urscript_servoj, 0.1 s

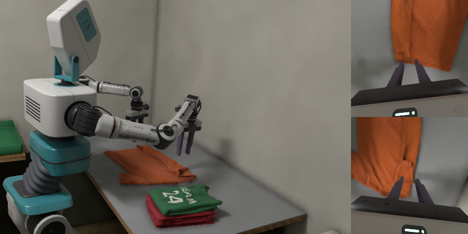R joints 72 15 -47 58 58 -109 127, 593 -157 96, -2 10 -100, 99 -10 -3, 43. L joints 88 34 -91 80 90 -84 -33, 550 181 66, 4 -6 -100, -98 -19 -3, 38. Torso joints 319. Base. Camera -509 -1384 725, 62 74 -27, 78 -63 8
servoj([1.2517, 0.2629, -0.8126, 1.0154, 1.0191, -1.8957, 2.2119]) # right
rq_move(170) # right
servoj([1.5428, 0.5930, -1.5904, 1.3974, 1.5659, -1.4648, -0.5732]) # left
rq_move(180) # left
set_torso([0.319])
set_base([0.000, 0.000, 0.0000])

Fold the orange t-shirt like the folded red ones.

servoj([1.2637, 0.2629, -0.8146, 0.9565, 1.0214, -1.8992, 2.1694]) # right
servoj([1.5387, 0.5420, -1.6097, 1.3655, 1.5205, -1.4547, -0.6212]) # left
rq_move(174) # left
